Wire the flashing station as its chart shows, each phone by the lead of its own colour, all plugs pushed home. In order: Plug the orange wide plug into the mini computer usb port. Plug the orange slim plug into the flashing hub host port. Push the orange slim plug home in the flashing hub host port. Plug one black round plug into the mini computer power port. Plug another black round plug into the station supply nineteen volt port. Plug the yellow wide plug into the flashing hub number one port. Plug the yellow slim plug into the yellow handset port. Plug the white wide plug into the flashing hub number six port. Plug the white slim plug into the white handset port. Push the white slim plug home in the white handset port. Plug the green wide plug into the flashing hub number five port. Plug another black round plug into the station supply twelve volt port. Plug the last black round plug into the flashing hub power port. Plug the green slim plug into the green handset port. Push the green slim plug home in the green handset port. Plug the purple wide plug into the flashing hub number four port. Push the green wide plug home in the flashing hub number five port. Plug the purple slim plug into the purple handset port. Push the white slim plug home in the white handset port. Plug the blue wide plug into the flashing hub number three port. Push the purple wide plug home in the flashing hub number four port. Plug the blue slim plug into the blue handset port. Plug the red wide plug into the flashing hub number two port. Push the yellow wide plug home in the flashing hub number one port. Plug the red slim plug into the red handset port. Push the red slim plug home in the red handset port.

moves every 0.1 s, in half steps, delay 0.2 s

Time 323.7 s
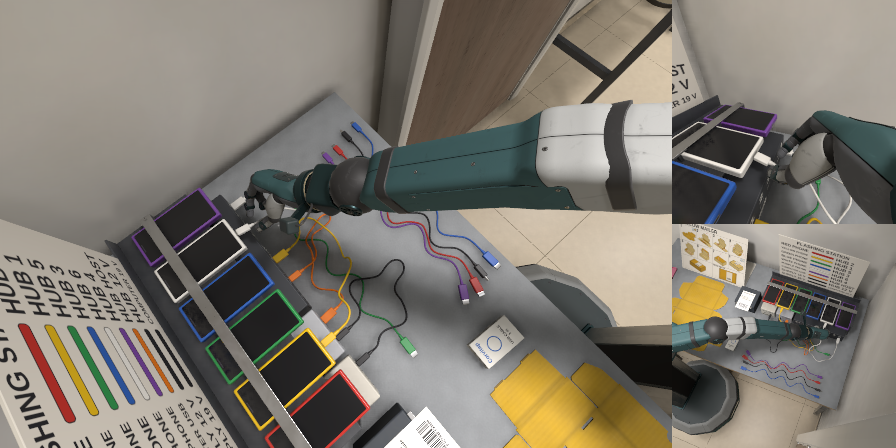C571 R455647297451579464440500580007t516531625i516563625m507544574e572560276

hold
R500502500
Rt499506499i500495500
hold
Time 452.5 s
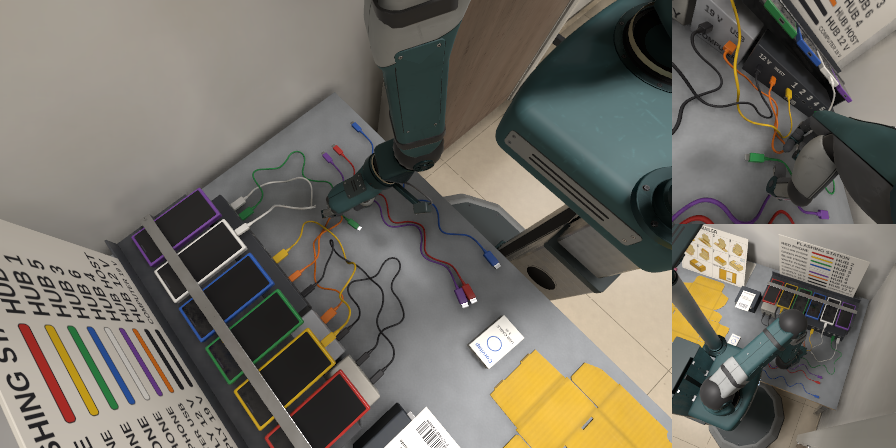C571 R496672310497600508404500472010t517529607i518565608m506543574e514532315

hold
hold
hold
R502504495510484506500
R503510489520468512500
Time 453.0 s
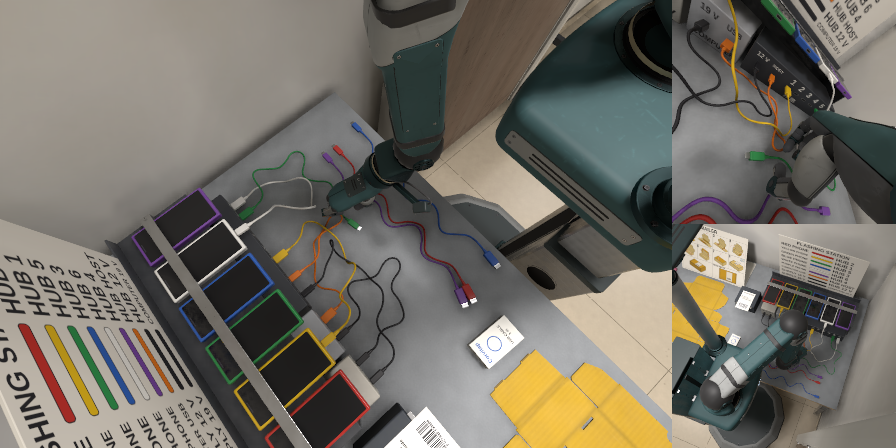C571 R496672310498600508404500473010t517529607i518565608m506543574e514532316

R504514486524460514500
R504514486526460513500
R505514488527460515500
R505512488524462514500
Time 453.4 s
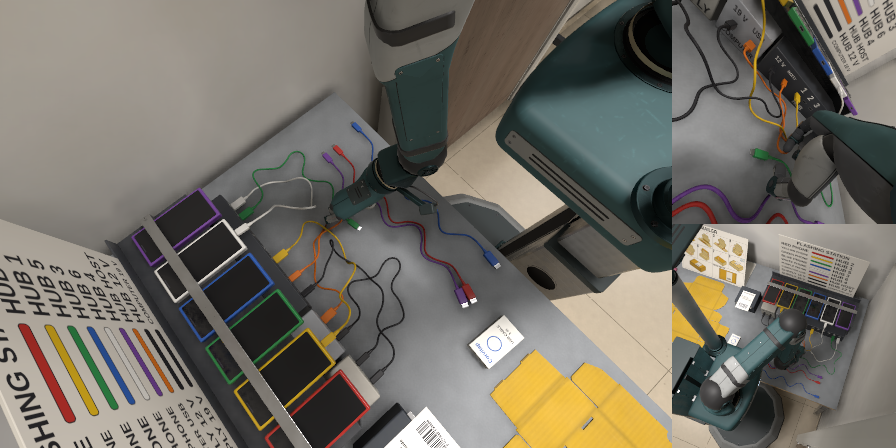C571 R496674309489598518410498456010t517529607i518565608m506543574e514535313

R503514489518472513500
R502516492514480508500
R503518496507490505500
R501516497
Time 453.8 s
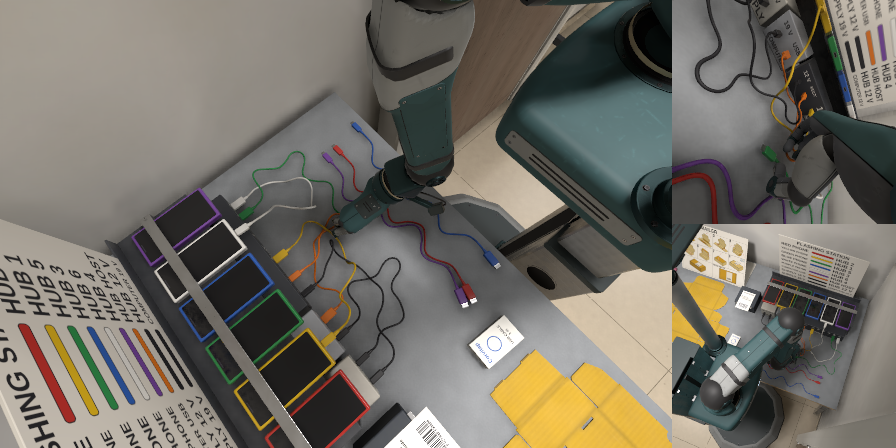C571 R496676307475593529423499436010t517529607i518565608m506543574e513540309

R502516499500500500500
R500514500t500505500i500495500
R500510500
hold
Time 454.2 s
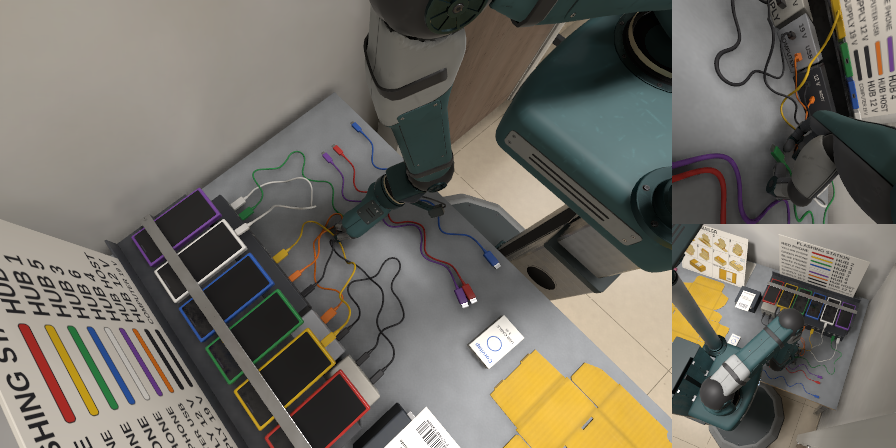C571 R496680306471590531427500431010t517529607i518565608m506543574e512544308

Ri501495501
hold
Rt501502500
Ri500495500
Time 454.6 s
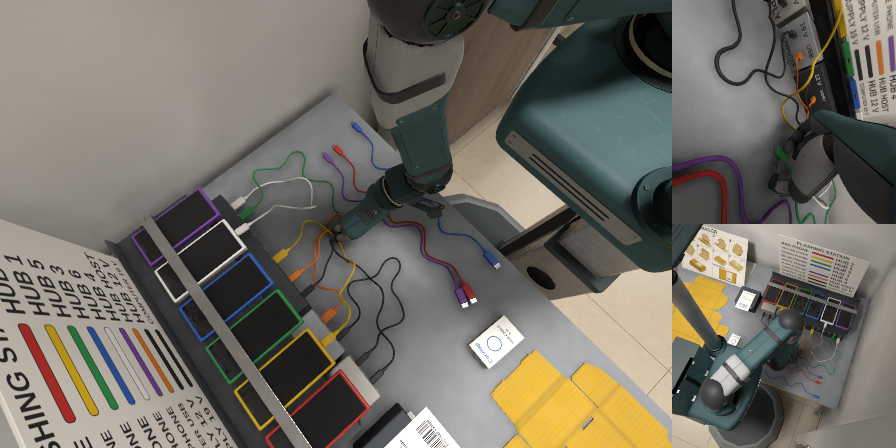C571 R496681306470590531427499431005t517533606i518562607m507543574e512545308

Rt500502500i500495500
Rt500501500i500497500
Rt500500499i500498499m500500499
Rt501502498i501496498m500500497
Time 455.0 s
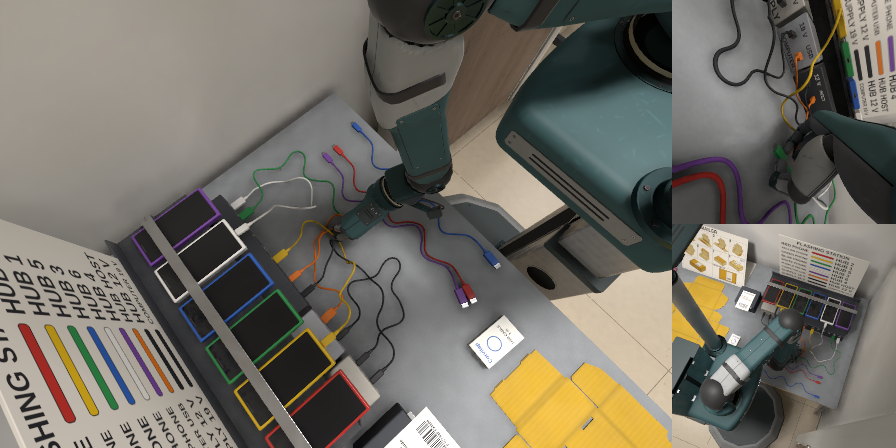C571 R495680306470590531427499431002t518535607i518560608m507543574e512545308

hold
Rm500500497
Rm500500497
Rm500500497
R505504502499502498500m500500497
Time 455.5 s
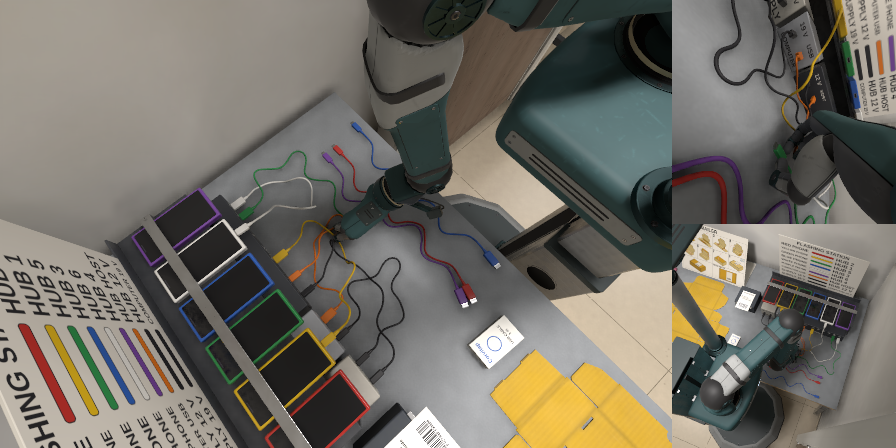C571 R495681306470590531427499431001t518535605i518560607m507543572e512545308

R505504502490516490500t500501500m500500497
R505504502478532480500
R505502502470542478500
R504502500469546481500
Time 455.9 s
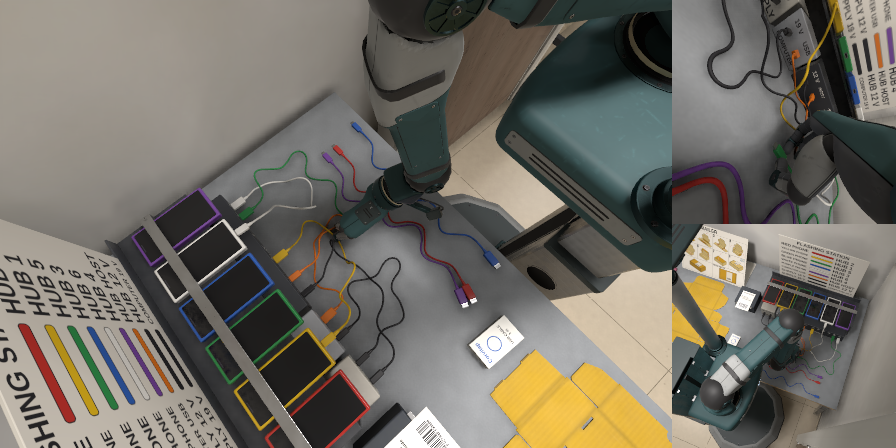C571 R496681306476593528423499436001t518535605i518560607m507543567e512544308

R504502500468546483500
R503502501469546485500
R503502501468548488500m500501500
R501502502467548491500
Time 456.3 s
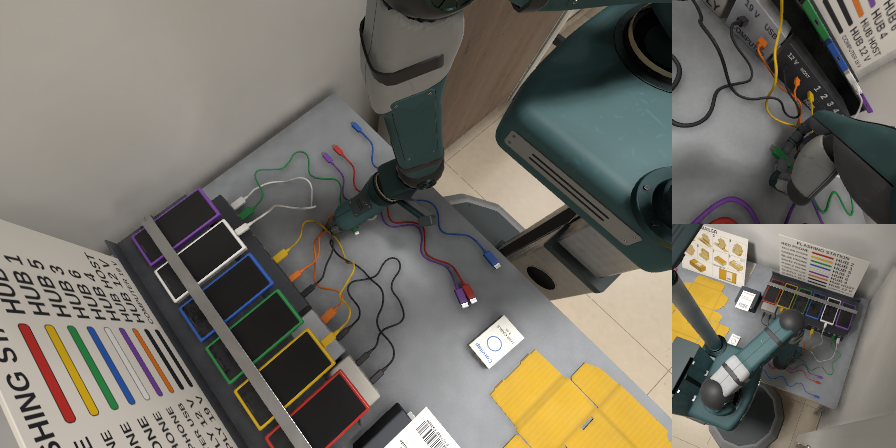C571 R497681305493599513408499460001t518535606i518559607m507543566e512542310

R501502502466546496500
R502502504466546500500
R503502505464546501500t500501500i500498500
R503502505465544503500t500501499m500500501
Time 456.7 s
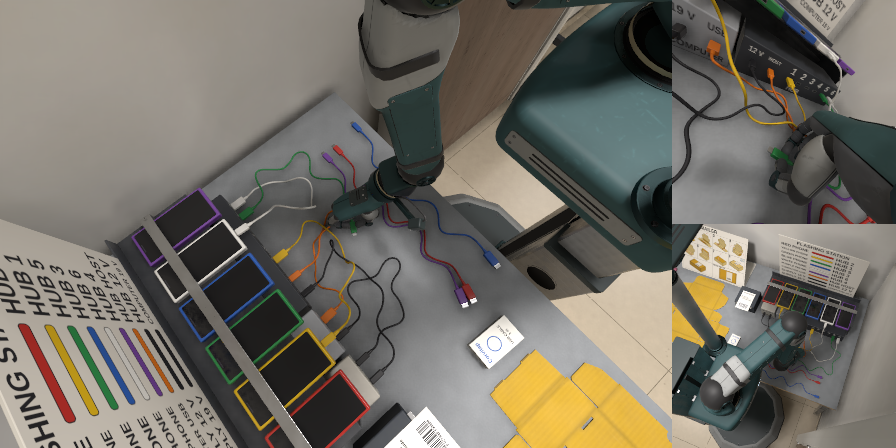C571 R498681304500599487400499497002t518535606i519559607m507544566e512542312

R503502505464542506500t500502499i500497499
R505504504462542510500
R506504506460540515500m500500499
R508504507460538518500
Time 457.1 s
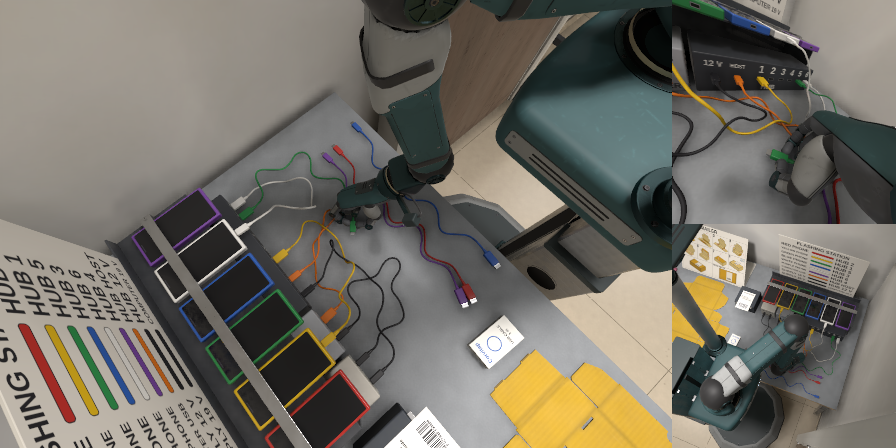C571 R498681304489593465404500528002t518534606i518559608m507544567e510547314

R508506507459534520500
R510506506458532523500
R510508506456528529500
R512508505459522529500
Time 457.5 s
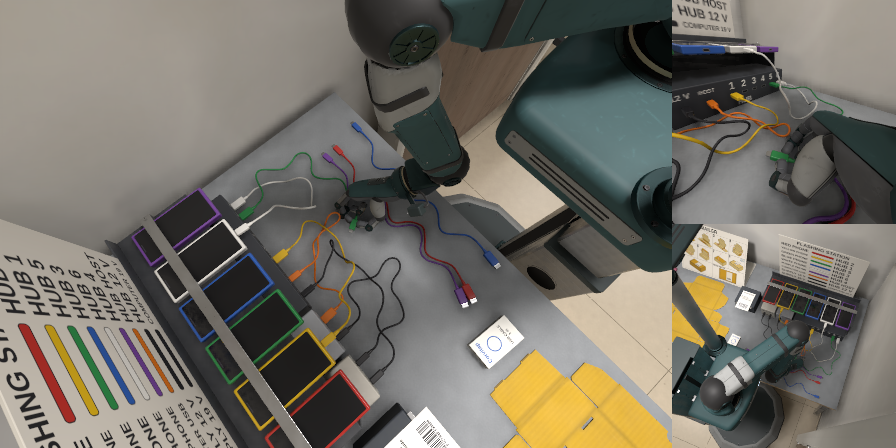C571 R498681304467577445415500552002t518534606i518559607m507544566e509559315

R509506504474514519500
hold
hold
hold
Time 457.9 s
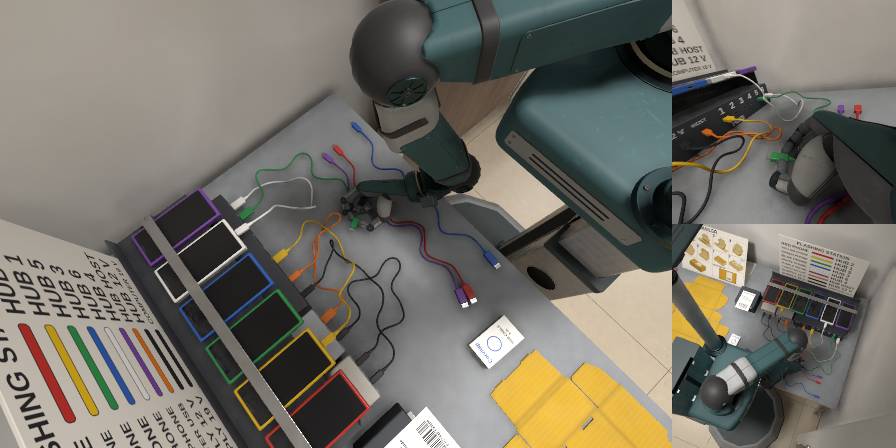C571 R498680304448557436422499563002t517534606i518559608m506545567e510574315

Rt501507497i501493497m501499500
R508508502497502499500t502513493i503487493
Rt503519489i504483489m501500499
Rm501500497
Ri499483489
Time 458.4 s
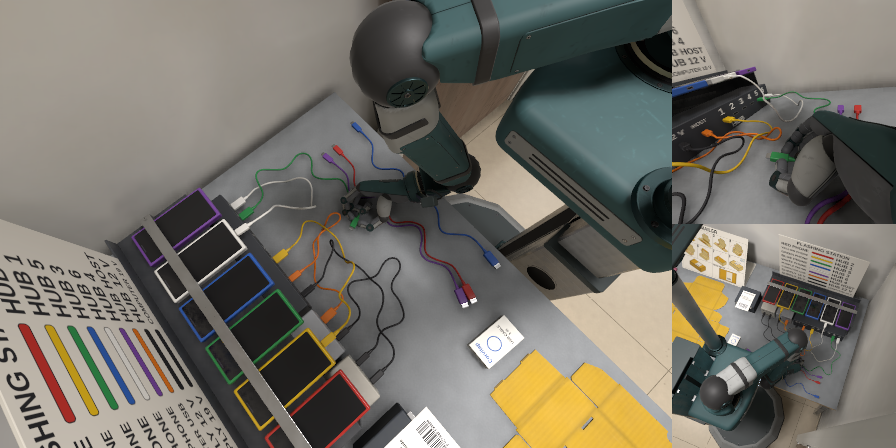C571 R498680304448556436422499562001t518535606i520558608m506544567e510574316

Rm501500497
Ri504482488
Rt503519489
hold
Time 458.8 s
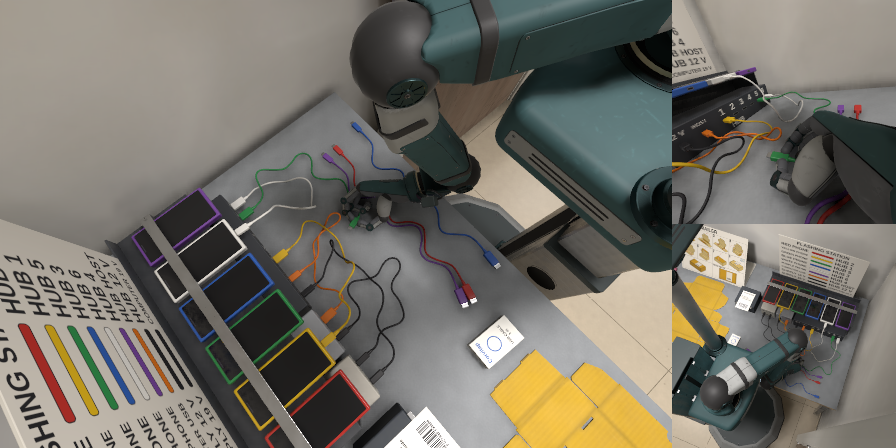C571 R498680304448556436422499562001t517536606i519558608m506546566e510574315

R506508503
R504494503
R498472501
R489450506
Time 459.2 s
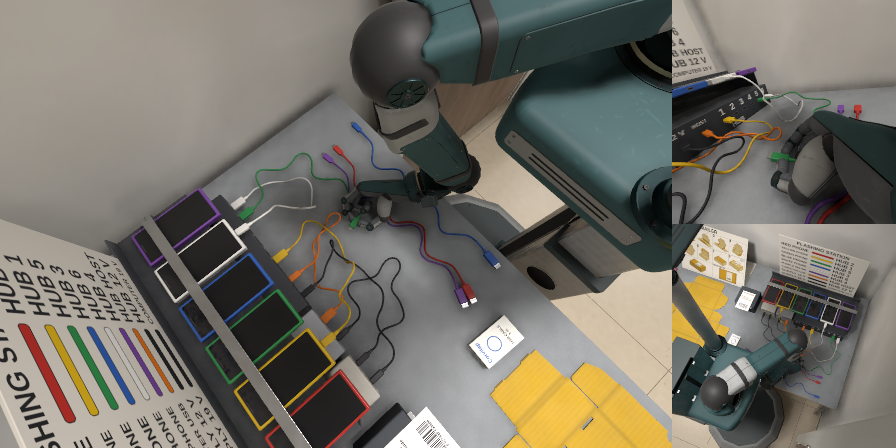C571 R498680304448556436422499562001t516536606i518559609m506546565e510574315

R484440513500504500500t503517490i503483489m500500499
R480430529500510500500t503513493i503487492m500500498
R476420547500514500500t502509496i502491495
R472414561502518499500t502509495i501490494m500500499
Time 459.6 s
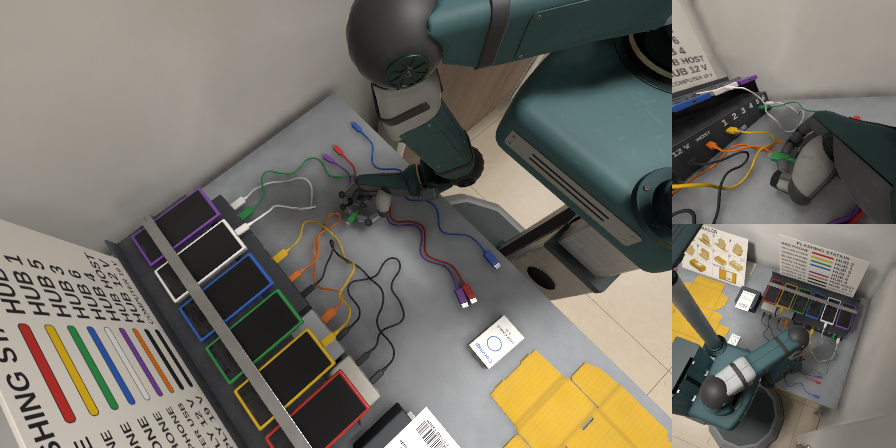C571 R497672305447556436423500564001t517536606i518558608m507545563e509565316

R472412566502518499500
R463414561502516499500t501511494i501489494m500500501
R450420555502514499500t501513492i501487492
R428438535502508499500t501511494i501489494
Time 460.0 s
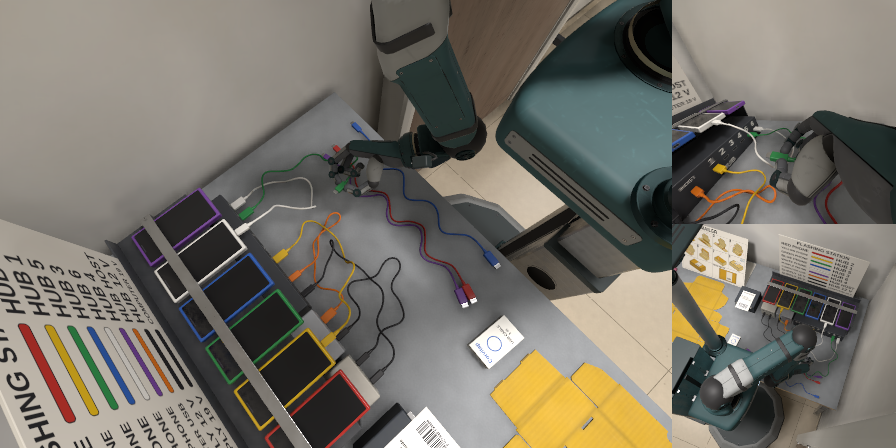C571 R491655317441557443431500572001t518535606i520558608m507545562e510546326

R409462509502500499500t501509495i500491495
R395480487504494498500
R390492474504492498500t502511494i500489494
R392498470502492499500t502514492i502487492
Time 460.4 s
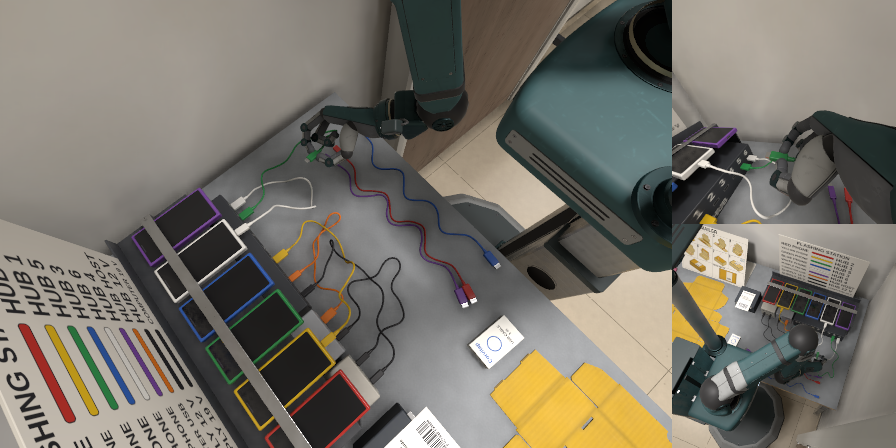C571 R478642324438558447435500576001t517535606i521558608m507545563e515527331

R394500469502492499500t502516491i502486491
R394500469502492499500t502518490i503484490
R392498470504494498500t502519488i503482488
R395498487503496496500
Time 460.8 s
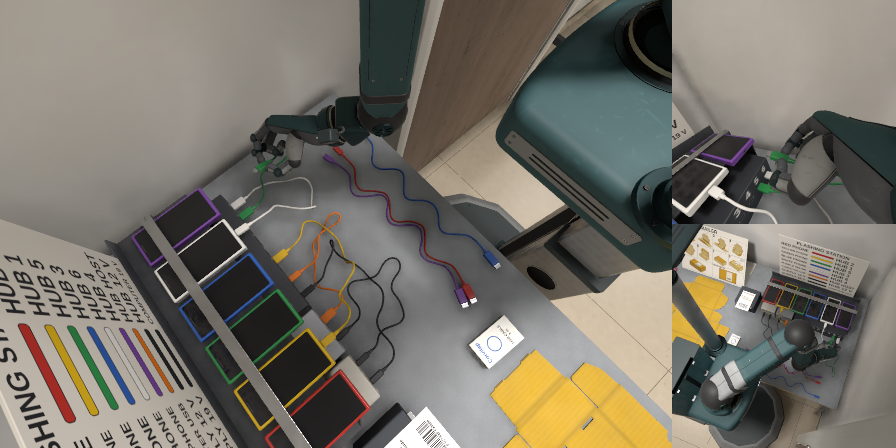C571 R455641318442560445431499572001t518535606i519558608m507545563e516525328

R402498508504500495500
R456500536506502494500
R525500555509506495500
R579500557507506496500
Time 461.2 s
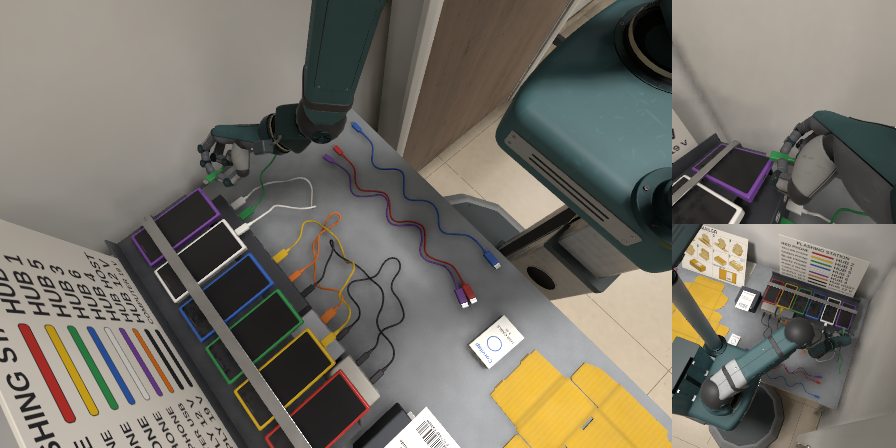C571 R434641314445562444429500570001t517536606i520558609m507545563e515528326

R602500544504506495500t502515491i502486491
R578500526t502516490i502484490
R539502508t503518489i503483489
R507502501500500500500t502519488i504482488
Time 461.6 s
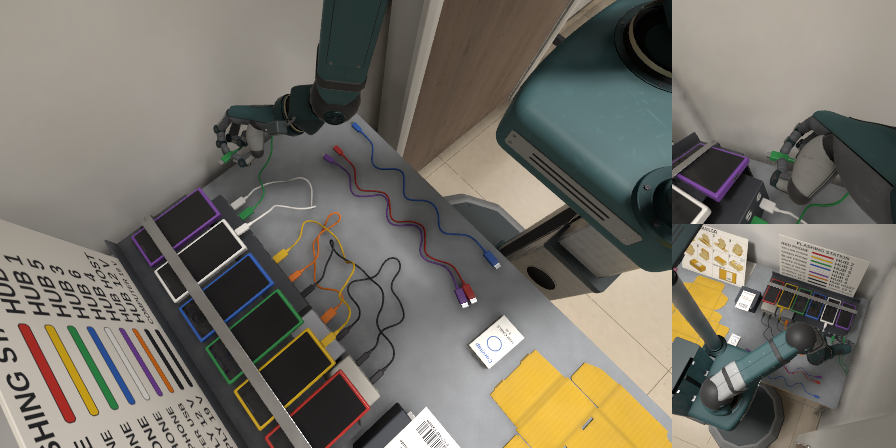C571 R445641325445566449431499573001t517536606i519558609m507545563e517524331

Rt501515491i503486491m500500499
Rt500511494i502490494
R503500501t501509495i502491495
B495500500
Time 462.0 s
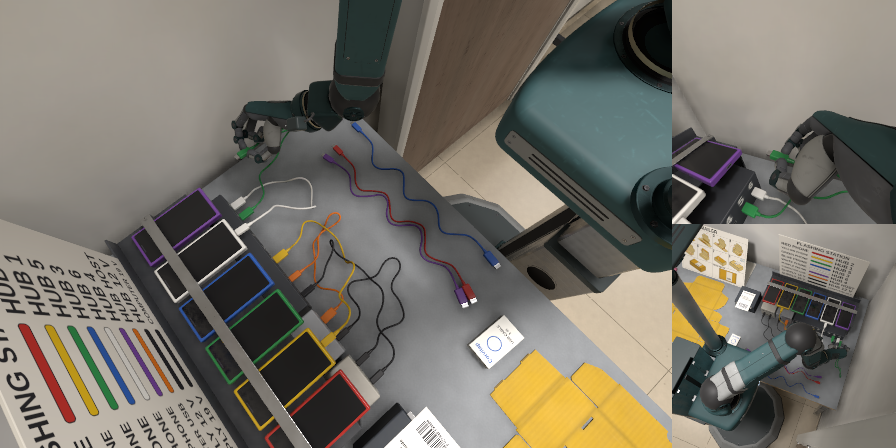C571 R449641326445567450432499573001t518536607i518558608m507545563e517523332

Rt501509495 B486500500
B474500500
B463500500
B452500500
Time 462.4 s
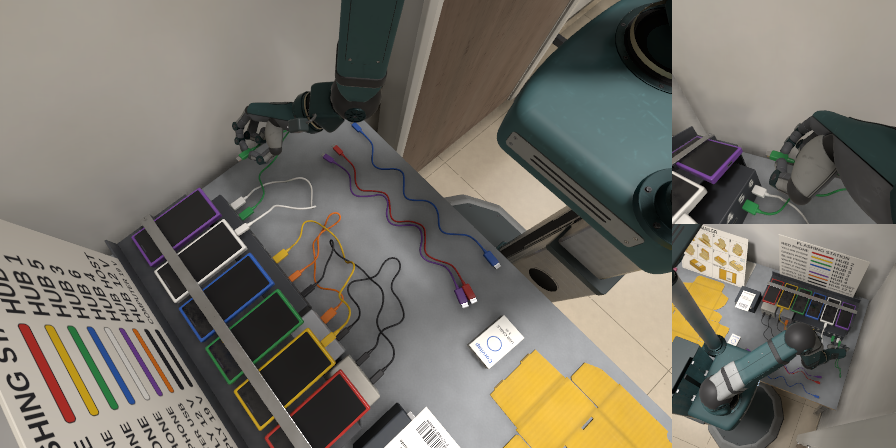C571 R450641325445567450432499573001t518535607i519558608m507545562e519523330

B444500500
B438500499
B433500499
B430500500
